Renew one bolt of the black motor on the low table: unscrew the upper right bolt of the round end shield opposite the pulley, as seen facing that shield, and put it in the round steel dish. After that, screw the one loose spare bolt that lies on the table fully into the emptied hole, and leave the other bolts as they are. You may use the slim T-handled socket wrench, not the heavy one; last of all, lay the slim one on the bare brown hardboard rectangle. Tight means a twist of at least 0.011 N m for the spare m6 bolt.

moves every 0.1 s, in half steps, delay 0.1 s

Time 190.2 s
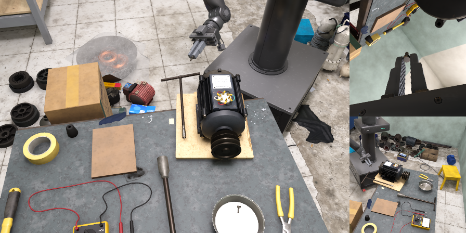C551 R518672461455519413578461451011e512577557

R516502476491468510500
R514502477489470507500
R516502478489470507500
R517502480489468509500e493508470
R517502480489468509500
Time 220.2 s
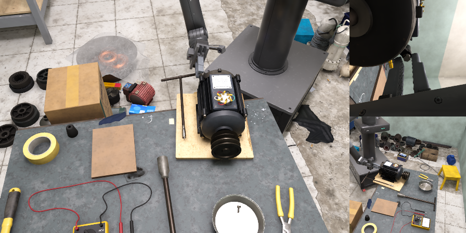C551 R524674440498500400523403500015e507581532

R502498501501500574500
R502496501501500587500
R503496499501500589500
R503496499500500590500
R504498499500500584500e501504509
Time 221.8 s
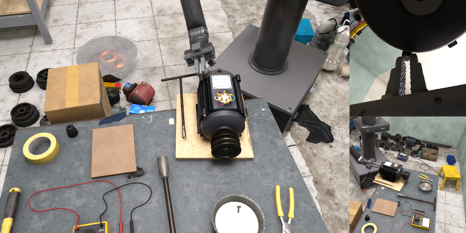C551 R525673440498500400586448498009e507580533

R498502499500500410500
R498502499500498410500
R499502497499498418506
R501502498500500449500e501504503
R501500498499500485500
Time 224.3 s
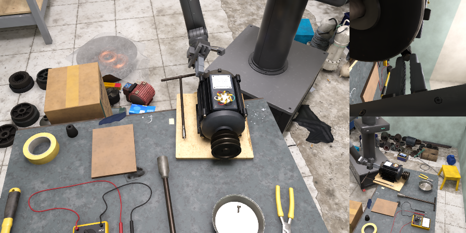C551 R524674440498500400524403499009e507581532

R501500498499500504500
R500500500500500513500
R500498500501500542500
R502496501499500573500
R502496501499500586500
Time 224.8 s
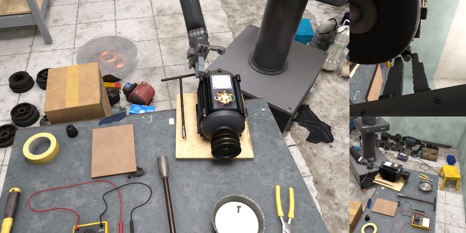C551 R524674440498500400543409499015e507581532

R502496501501500589500
R502496501501500589500e501498509
R504498499501500582492
R504498501500500551500
R502498501
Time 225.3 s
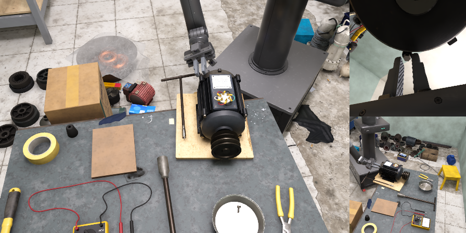C551 R525673440498500400594465499015e507580533

R500500500501500498500
R498500499500500487500
R498500499499500458500
R498500499501500427500
R498502499501500414500
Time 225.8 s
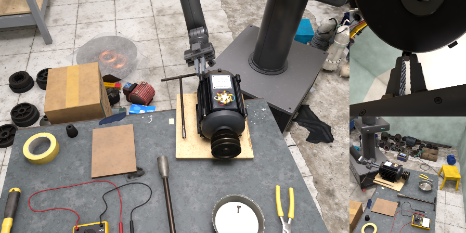C551 R525674440498500400585448499009e507580533

R498502499499500411500
R498502499498500409500
R498502499500500416506e502504501
R500502500500500449500
R501500498499500485500
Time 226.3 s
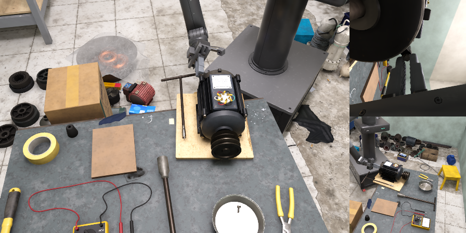C551 R524674440498500400524403499009e507581532

R501498498499500504500
R501498498500500513500
R500498500501500542500
R502498501499500573500
R502496501499500586500
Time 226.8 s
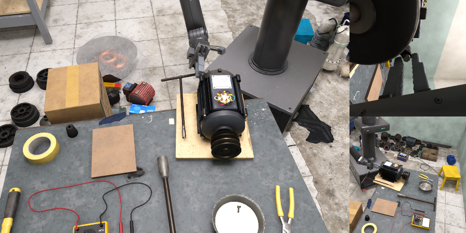C551 R524674440498500400543409499015e507581532

R502496501501500589500
R502496501501500589500
R504498501500500584500e501502509
R502498501500500552500
R502500501500500519500
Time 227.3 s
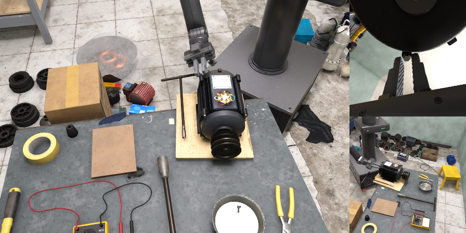C551 R525673440498500400594466499015e507581533

hold
hold
R498498499501500496492
hold
R501500498500502494500
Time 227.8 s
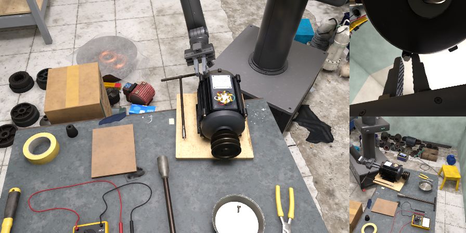C551 R525673440499500400595468499015e507580533

R500500500500502487500
R498500499501500458500
R498502499500498429500
R496502499499500413500
R498502499499500411500
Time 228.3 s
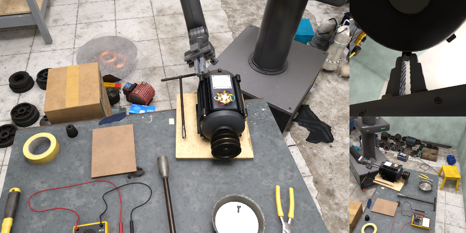C551 R524674440498500400576435499009e507580532

R498504499500500410500e500504500
R498504499500500416506e501504503
R500502500500500449500
hold
R500500500499500504500
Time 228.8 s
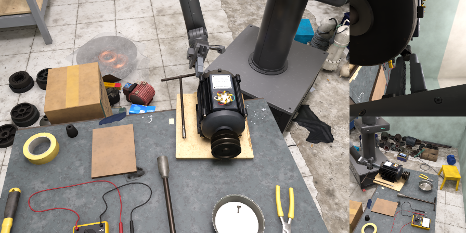C551 R524674440498500400521402499012e507581532

R500498500500500513500
R500498500501500542500
R500496500499500573500
R503496499499500586500
R504496499501500589500
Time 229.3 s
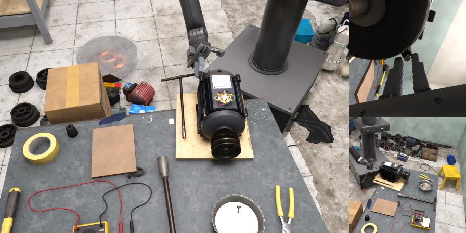C551 R524674440498500400557418499015e507581532

R504496501501500589500
R502498501501500582492
R502498501500500551500
hold
R500500500501500498500
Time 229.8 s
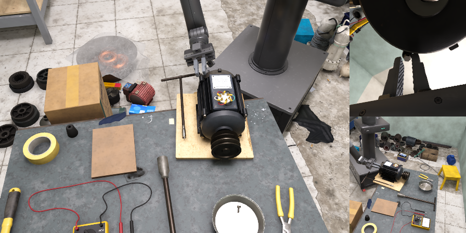C551 R525673440498500400595468498015e507580533

R498500499500500487500
R498500499499500458500e501504504
R498502499501500427500e501504504
R496502499501500414500
R498502499499500411500
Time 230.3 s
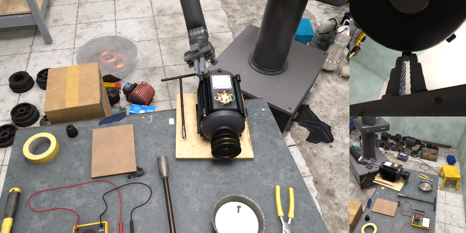C551 R524674440498500400576434499009e507580533

R498504499499502411500
R498504499500500416506
R500502500500500449500
R501500498
R501500498499500502500
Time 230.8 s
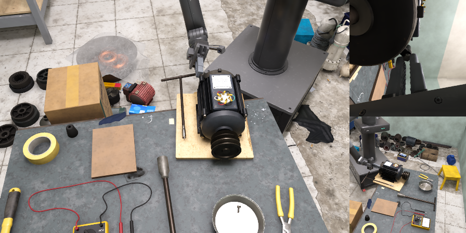C551 R524674440498500400522402499015e507581532

R500500500500500513500
R500498500501500542500
R500496500502500572500
R502496501501500587500e501500509
R504496501500500590500
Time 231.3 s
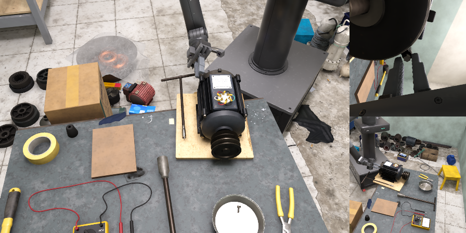C551 R524674440498501400556417498015e507580532

R504496501500500590500
R503496499501500582492
R503498499501500549500
R500498500499500515500
R500500500499500497500
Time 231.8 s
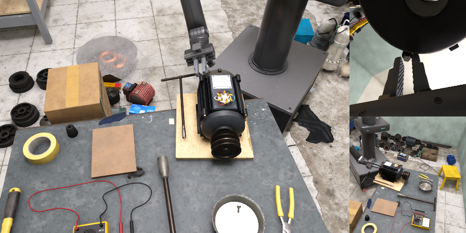C551 R525673440498501400595468498015e507580533

R500500500500500487500
R498502499501500458500
R498502499500500429500
R498502499499500413500
R498504499500500410500e500504500
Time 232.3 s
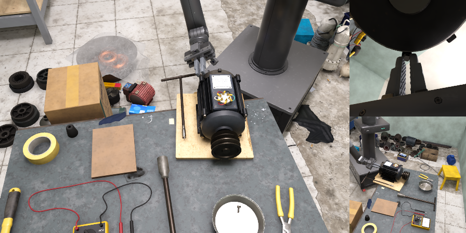C551 R524674440498500400576435498009e507580532

R498504499500500410500e501504503
R498504499499500418506
R500502500500500449500
hold
R500500500499500502500
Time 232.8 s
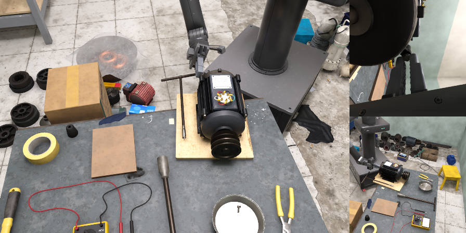C551 R524674440498500400521402499009e507581532

R500498500499500515500
R500498500501500542500
R503496499500500571500
R503496499499500586500
R502496501500500590500
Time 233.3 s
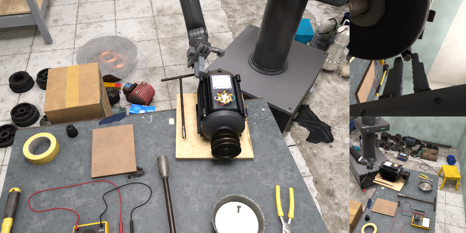C551 R524674439498500400556417499015e507581532

R504496501502500591500e499498508
R504498499501500582500e501500509
R502498501500500551500
R500498500500500519500
hold
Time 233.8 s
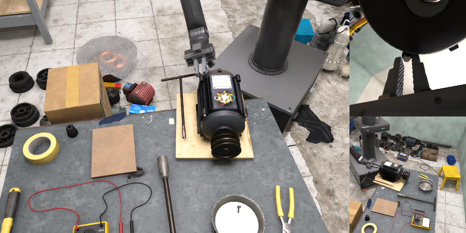C551 R525673440498500400595469498015e507580533

hold
R499500502501500498492
R499500502499500496500
R499500502500500494500
R500500500500500487500
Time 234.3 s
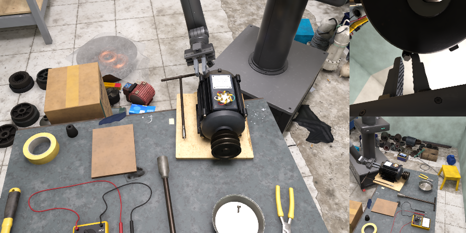C551 R525673440498500400594466498015e507580533

R498500499499500458500
R498502499498500428500
R496502499501500414500
R498504499501498412500
R498504499499500411500
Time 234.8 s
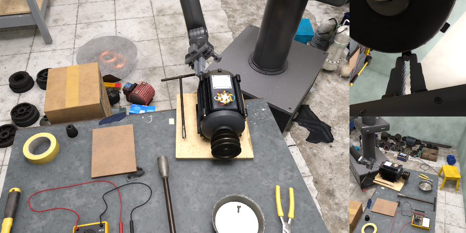C551 R524674440498500400557418499009e507580532

R498504499500500416506e501506503
R500502500500500449500
hold
R500500500499500502500
R500500500500500513500
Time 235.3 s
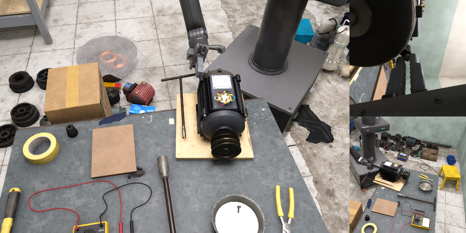C551 R524674440498500400522403500015e507581532

R500498500501500542500
R502496501502500572500
R502496501499500586500
R502496501501500589500
R503496499500500590500
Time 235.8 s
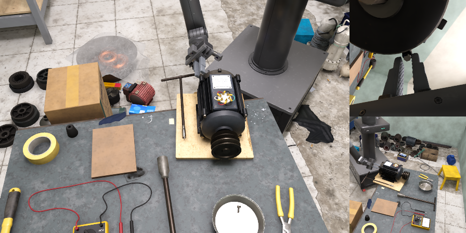C551 R524674440498500400575434498015e507580532

R504496499500500584492
R503498499500500551500
R500500500499500515500
R500500500499500496500
R500500500500500487500
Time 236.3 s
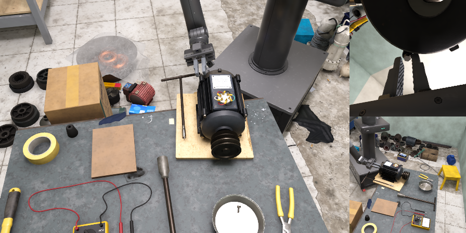C551 R525673440498500400594466499010e507580532

R497500501501500458500e501500504
R496502501500500429500e501502504
R496502501501500414500
R496502501500500410500
R497504501500500410500
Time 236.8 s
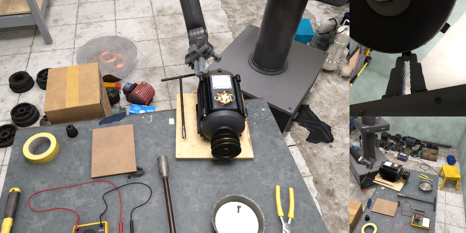C551 R524674440499500400557418499009e507580532

R498504499499500418506
R498502499500500449500
R500500500501502485500
R500500500501502503500
R500500500500500513500
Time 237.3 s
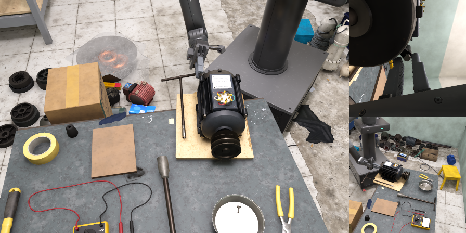C551 R524674440498500400522403499015e507580531

R500498500499500542500
R502496501500500571500e501500509
R502496501501500587500e501500511
R502496501500500590500
R504496499500500590500
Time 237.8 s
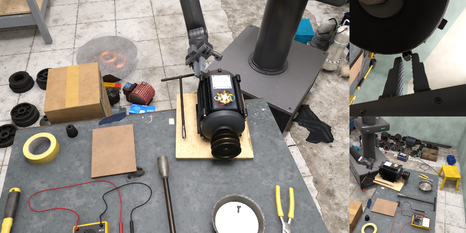C551 R524674440498500400575434499015e507580533

R504496499501500582492
R503498499500500551500
R500500500499500515500
R500500500499500496500
R500500500500500487500
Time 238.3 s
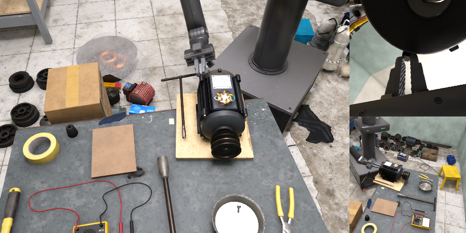C551 R525673440498500400594466498009e507580533

R497500501500500460500
R496502501500500429500
R496502501501500412500
R496502501500500410500e499502502
R497504501499500411500e501506503
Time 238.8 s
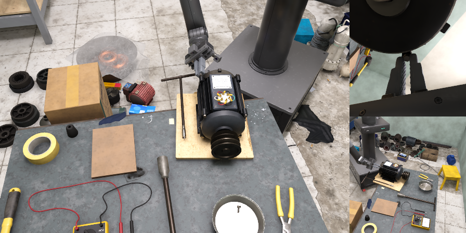C551 R524674440498500400557418499009e507580532

R498504499499500418506e500504500
R498502499500500449500
hold
R500500500501500503500
R500500500500500513500
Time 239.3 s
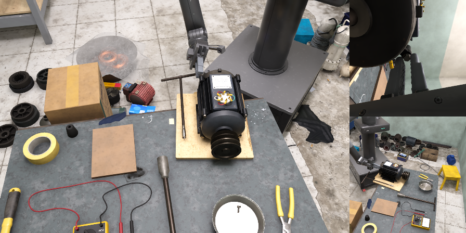C551 R524674440499500400522403499015e507581532

R500498500499500542500
R502496501499500573500
R502496501501500587500
R503496499501502589500
R504496499500500590500
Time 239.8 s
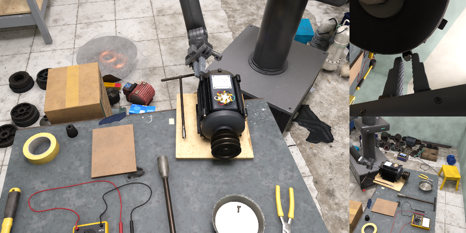C551 R524674440498500400575434498015e507580532

R504496499500500584500
R502498501500500552500
hold
hold
hold
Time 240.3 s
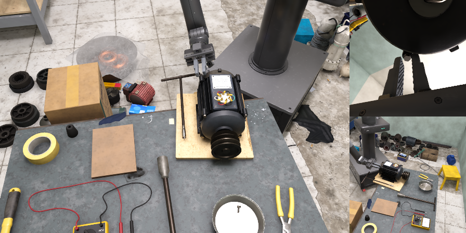C551 R525673440498500400595469498015e507580532

R500500500501500498492
R500498500499500496500
R500498500499500496500
R500500500499500489500e502502507
R498500499501500458500e501502504
R498502499501500427500e500502500
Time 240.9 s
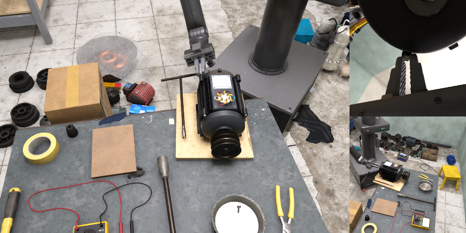C551 R525673440498500400589454498009e507580533

R498502499499500413500
R498502499499500411500
R498504499499500411500
R500504500499500418506
R500502500500500449500
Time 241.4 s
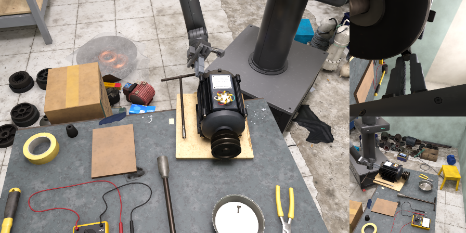C551 R524674440498500400529404499009e507581532

hold
R500500500499498502500
R500498500500498513500
R500498500501500542500
R502496501499502573500e501500509
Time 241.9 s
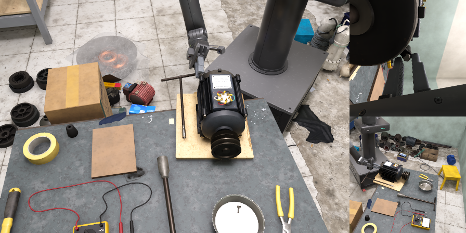C551 R524674440498500400535406499015e507580531

R502496501499500586500e501502511
R503496499501500589500
R503496499500500590500
R504498499500500584492
R504498501500500551500
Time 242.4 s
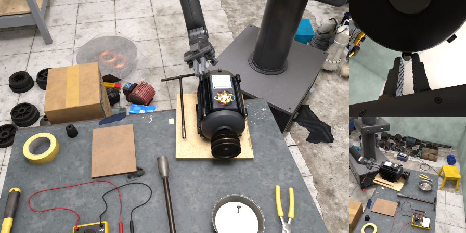C551 R525673439499500400592461499015e507580533

hold
R500500500501500496500
R500500500501500485500
R498500499499500458500
R498502499500500429500
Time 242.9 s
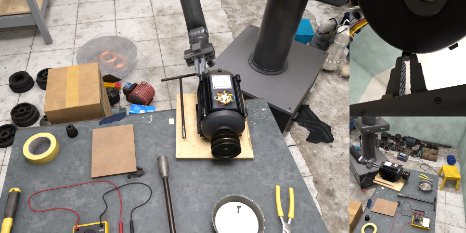C551 R525673440498500400589455499009e507580533

R498502499501500414500
R498502499500500410500e500504500
R498504499500500410500e501506503
R498502499499500418506
R500502500500500449500
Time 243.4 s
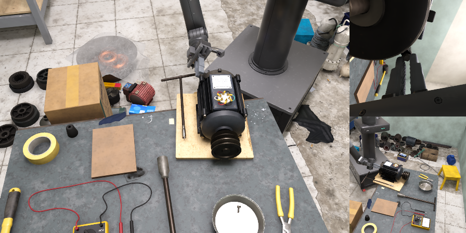C551 R524674440498500400529404499009e507581532

R500500500499500485500
R500500500499500502500
R500498500500500513500
R500498500501500542500
R502496501499500573500
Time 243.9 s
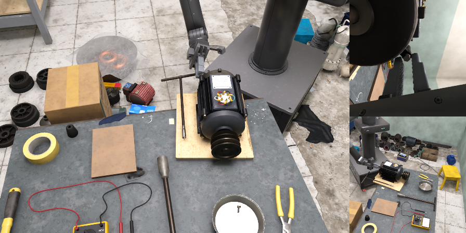C551 R524674440498500400536407499015e507581532

R503496499499500586500
R503496499501500589500
R503496499501500589500
R504498501501500582492e501502509
R502498501500500551500
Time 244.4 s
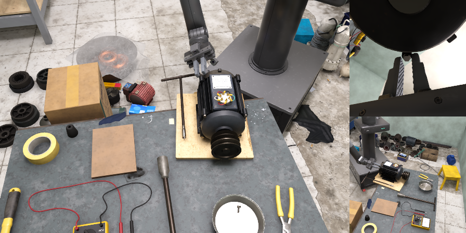C551 R525673439498500400592461498015e507580533

hold
R500500500501500498500
R500500500500500487500
R498500499499500458500
R498502499501500427500
